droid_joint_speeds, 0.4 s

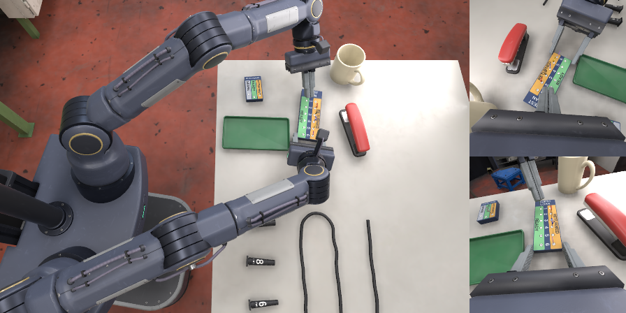R joints -34 92 -12 22 46 56 102, 595 325 18, 0 78 -63, 100 0 0, 60. L joints 21 55 -40 46 54 89 62, 581 452 54, 26 -57 -78, -91 -41 0, 0. Torso joints 476. Camera 457 -78 885, -6 35 -94, 99 16 0

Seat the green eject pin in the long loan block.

[0.00, 0.00, 0.00, 0.00, 0.00, 0.00, 0.00, 0.55, 0.01, 0.02, 0.01, 0.02, 0.00, -0.03, -0.02, 1.00, 0.000]
